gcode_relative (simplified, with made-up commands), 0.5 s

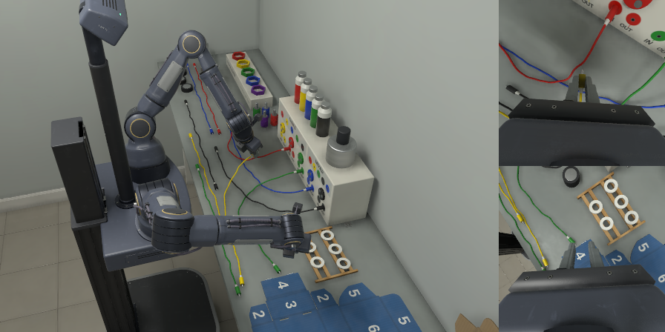R 420 -401 152, 22 42 -88, 88 -47 0, 24. L 477 159 76, 35 23 -91, 44 -90 -6, 12. Base. Camera 19 -1293 1301, 22 73 -65, 96 -29 0

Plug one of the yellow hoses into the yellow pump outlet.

T1 G91 G1 X-30.7 Y-49.1 Z6.7 A-0.3 B-0.5 C10.1 S24.5
T2 G91 G1 X70.7 Y51.5 Z-11.7 A-2.1 B-2.9 C-18.2 S0.0
